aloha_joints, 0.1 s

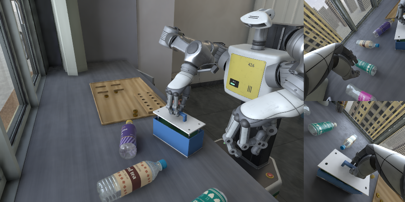R joints 107 27 -83 95 71 -73 84, 656 144 146, 0 0 -100, 98 21 0, 8, tips 17 40 134, 25 65 135, 7 64 135, -11 46 60. L joints 86 77 -59 71 106 -76 -14, 721 484 232, 0 0 -100, -87 50 0, 24, tips 15 -31 134, 26 -70 135, 7 -71 136, -11 -43 71. Torso joints 482. Base. Camera 1076 702 521, -43 -79 -43, -88 48 0
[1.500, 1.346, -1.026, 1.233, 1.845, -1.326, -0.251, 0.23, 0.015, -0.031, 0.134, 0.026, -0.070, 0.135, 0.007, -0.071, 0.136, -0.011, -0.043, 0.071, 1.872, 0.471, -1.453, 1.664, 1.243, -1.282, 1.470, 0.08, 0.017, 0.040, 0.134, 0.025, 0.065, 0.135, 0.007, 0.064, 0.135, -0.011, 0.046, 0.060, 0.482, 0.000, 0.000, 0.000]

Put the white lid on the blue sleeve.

[1.500, 1.347, -1.025, 1.233, 1.845, -1.326, -0.251, 0.23, 0.015, -0.031, 0.134, 0.026, -0.070, 0.135, 0.007, -0.070, 0.136, -0.011, -0.043, 0.071, 1.873, 0.475, -1.452, 1.670, 1.243, -1.284, 1.472, 0.00, 0.016, 0.058, 0.127, 0.024, 0.055, 0.132, 0.006, 0.055, 0.131, -0.011, 0.047, 0.060, 0.482, 0.000, 0.000, 0.000]
